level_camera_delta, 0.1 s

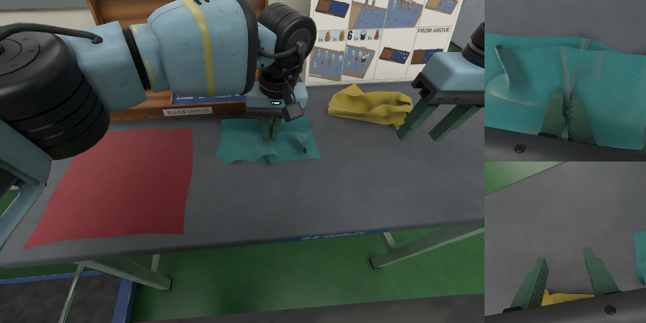R 301 243 244, 1 100 0, -100 1 2, 45. L 63 339 332, 0 100 0, -100 0 5, 8. Base. Head -4 53. Camera 354, 0 80 60, 100 0 0

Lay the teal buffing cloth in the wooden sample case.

R500500500 L500493500500500500497 B500500500
